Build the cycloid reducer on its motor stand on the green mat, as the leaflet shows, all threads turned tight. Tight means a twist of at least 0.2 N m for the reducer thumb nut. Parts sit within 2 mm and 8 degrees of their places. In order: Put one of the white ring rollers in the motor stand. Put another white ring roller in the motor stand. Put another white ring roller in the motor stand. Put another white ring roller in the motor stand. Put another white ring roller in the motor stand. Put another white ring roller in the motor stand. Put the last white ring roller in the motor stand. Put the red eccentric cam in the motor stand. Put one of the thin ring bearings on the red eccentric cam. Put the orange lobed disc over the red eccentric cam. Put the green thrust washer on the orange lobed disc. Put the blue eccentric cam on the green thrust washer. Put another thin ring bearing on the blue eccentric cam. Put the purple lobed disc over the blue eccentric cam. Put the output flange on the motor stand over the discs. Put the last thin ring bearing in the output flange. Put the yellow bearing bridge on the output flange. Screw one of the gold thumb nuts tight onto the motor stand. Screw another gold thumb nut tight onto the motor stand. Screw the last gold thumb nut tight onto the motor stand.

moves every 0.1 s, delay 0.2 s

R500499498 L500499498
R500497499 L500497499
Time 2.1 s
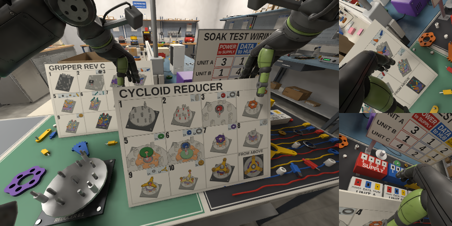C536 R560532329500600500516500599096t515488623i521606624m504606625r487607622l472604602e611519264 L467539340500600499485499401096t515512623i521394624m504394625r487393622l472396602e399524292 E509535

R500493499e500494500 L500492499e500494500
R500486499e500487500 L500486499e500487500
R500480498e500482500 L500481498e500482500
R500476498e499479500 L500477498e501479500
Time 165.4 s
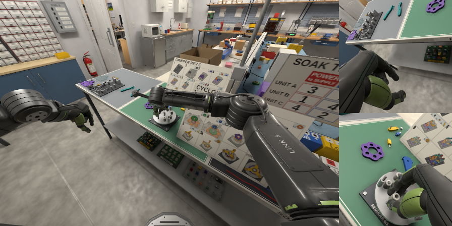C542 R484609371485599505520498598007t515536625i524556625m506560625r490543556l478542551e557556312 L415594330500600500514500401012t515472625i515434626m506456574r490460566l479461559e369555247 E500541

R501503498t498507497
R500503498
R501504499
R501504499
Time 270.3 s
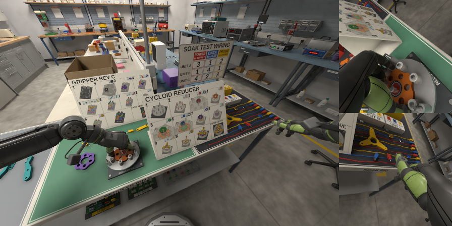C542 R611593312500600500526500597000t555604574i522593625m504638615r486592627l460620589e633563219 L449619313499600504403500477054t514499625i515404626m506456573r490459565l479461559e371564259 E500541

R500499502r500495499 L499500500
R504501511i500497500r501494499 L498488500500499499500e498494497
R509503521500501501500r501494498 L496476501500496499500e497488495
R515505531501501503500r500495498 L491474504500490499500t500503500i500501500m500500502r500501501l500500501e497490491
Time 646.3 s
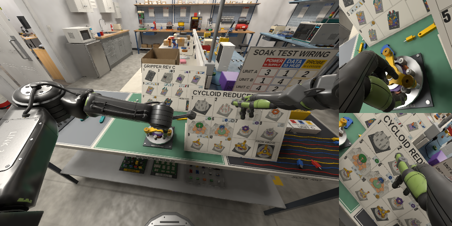C542 R567568314500600500479500598000t556604574i520576625m504633618r490574620l460623585e632550253 L494608334500600500517500402017t515476625i515431625m506457574r490459566l479460560e423545308 E500541

L530499508i500501500e530498506
L524499517i502510499e521499504
L500497520
L479498516i500502500
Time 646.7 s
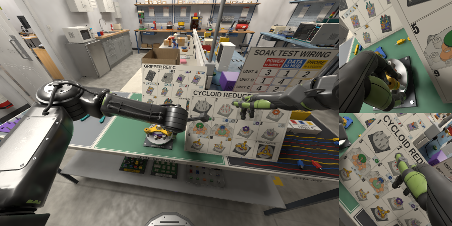C542 R568569314500600500479500598000t556604574i520576625m504633618r490574620l460623585e632551252 L505608334500600500518500402017t515475625i515429626m506457574r490459566l479460560e433545310 E500541

L466498505
L466499491
L476500481
L496500477t494492499e500495499
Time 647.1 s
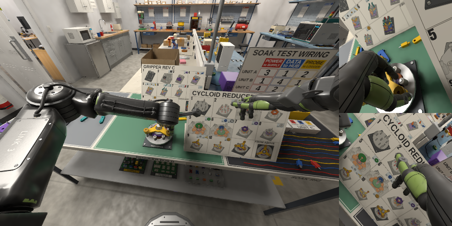C542 R567569314500600500479500598000t556604574i520576625m504633618r490574620l460623585e632551252 L497608339501600500517499401024t523483626i515431626m506457574r490459566l479460560e427546309 E500541

L518500483t499498500
L532499493
L531499507t501501500
L523499516i502510499
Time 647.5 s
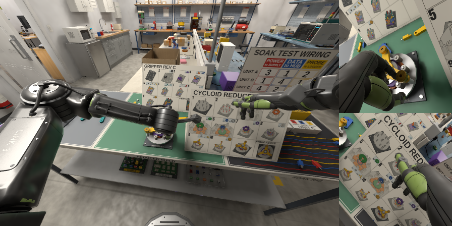C542 R568568314500600500479500598000t556604574i520576625m504633618r490574620l460623585e633551252 L498608332500600500518500402018t514474625i514426626m506457574r490459566l479460560e427544309 E500541

L500498520i501506499
L479498517i500501500
L467498505
L466499491e472497493
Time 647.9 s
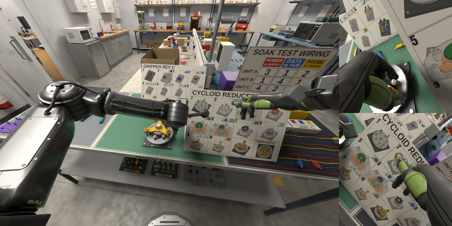C542 R567568314500600500479500598000t556604574i520576625m504633618r490574620l460623585e631550252 L503608339500600500517500402016t515475625i515432626m506457574r490459566l479460560e433546310 E500541

L476500481e483496495
L496500477t494492498e500496499
L518501482t499498499
L532499493
